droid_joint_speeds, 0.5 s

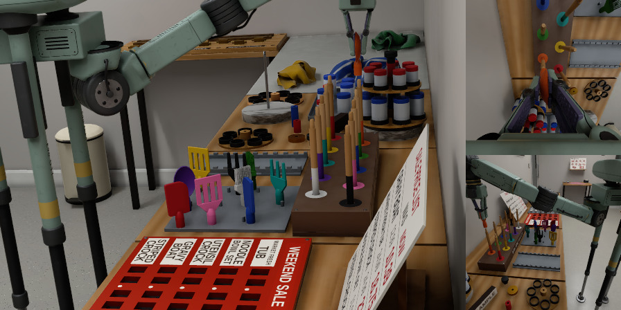R joints -34 113 79 47 80 114 79, 839 95 298, -2 1 -100, -99 11 2, 11. Torso joints 615. Base. Camera 757 -1766 655, -12 94 -31, 99 10 -8

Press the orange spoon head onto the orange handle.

[-0.01, -0.02, 0.00, 0.03, 0.00, -0.02, -0.02, 1.00, 0.000, 0.000, 0.000, 0.000]
